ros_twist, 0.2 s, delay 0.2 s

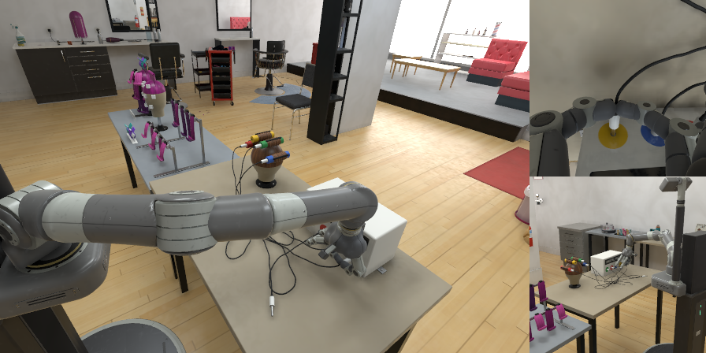R 794 -163 59, 15 13 -98, -24 97 9, 0, tips 0 -14 158, 30 113 166, 0 7 160, -30 118 163. Camera 346 -621 724, 32 79 -52, 93 -36 3

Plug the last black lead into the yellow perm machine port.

twist: {linear: {x: 0.024, y: 0.007, z: 0.003}, angular: {x: 0.03, y: -0.12, z: 0.00}}
gripper: {position: 0.001}
thumb: {thumb_x: 0.000, thumb_y: 0.000, thumb_z: 0.000}
index: {index_x: 0.000, index_y: 0.000, index_z: 0.000}
middle: {middle_x: 0.000, middle_y: 0.000, middle_z: 0.000}
ring: {ring_x: 0.000, ring_y: 0.000, ring_z: 0.000}
